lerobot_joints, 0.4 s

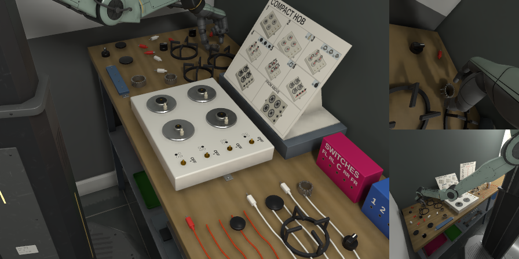R joints 47 44 44 -22 -54 9, 559 -600 852, -24 -17 -96, 59 -81 0, 35, tips 20 19 149, 20 92 150, 8 53 90, -13 49 80. Torso joints 677. Base. Camera -778 -315 1559, 76 -12 -64, -15 -99 1
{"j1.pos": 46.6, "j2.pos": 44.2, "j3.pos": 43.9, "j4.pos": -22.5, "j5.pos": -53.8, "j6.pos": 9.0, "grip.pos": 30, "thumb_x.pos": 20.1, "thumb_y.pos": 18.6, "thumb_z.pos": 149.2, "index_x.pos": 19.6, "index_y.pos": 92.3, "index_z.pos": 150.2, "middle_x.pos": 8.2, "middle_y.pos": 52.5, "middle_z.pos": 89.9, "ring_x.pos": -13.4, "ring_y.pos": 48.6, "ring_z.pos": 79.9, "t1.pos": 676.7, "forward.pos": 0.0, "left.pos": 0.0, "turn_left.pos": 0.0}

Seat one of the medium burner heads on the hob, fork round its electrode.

{"j1.pos": 46.7, "j2.pos": 45.0, "j3.pos": 39.8, "j4.pos": -23.5, "j5.pos": -50.8, "j6.pos": 10.6, "grip.pos": 7, "thumb_x.pos": 19.9, "thumb_y.pos": 32.0, "thumb_z.pos": 149.2, "index_x.pos": 19.7, "index_y.pos": 80.0, "index_z.pos": 150.2, "middle_x.pos": 8.2, "middle_y.pos": 52.5, "middle_z.pos": 90.0, "ring_x.pos": -13.4, "ring_y.pos": 48.6, "ring_z.pos": 80.2, "t1.pos": 676.7, "forward.pos": -0.1, "left.pos": 0.0, "turn_left.pos": 0.0}
